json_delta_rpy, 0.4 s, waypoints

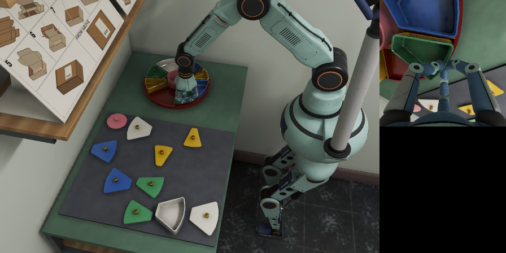R 515 -26 54, 2 -5 -100, -48 87 -6, 2, tips 0 -5 143, 7 8 143, -7 8 143. Base. Camera 265 1047 1177, 14 -63 -77, -98 -21 0

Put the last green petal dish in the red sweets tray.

{"arm": {"position": {"x": -0.7, "y": -0.2, "z": -12.3}, "rotation": {"roll": 0.4, "pitch": -0.6, "yaw": 0.4}, "grip": 0.00, "thumb": {"thumb_x": 0.0, "thumb_y": 16.5, "thumb_z": -10.7}, "index": {"index_x": -7.2, "index_y": -11.1, "index_z": -6.8}, "middle": {"middle_x": 7.8, "middle_y": -11.5, "middle_z": -7.0}}, "base": {"forward": 0.0, "left": 0.2, "turn_left": 0.0}}
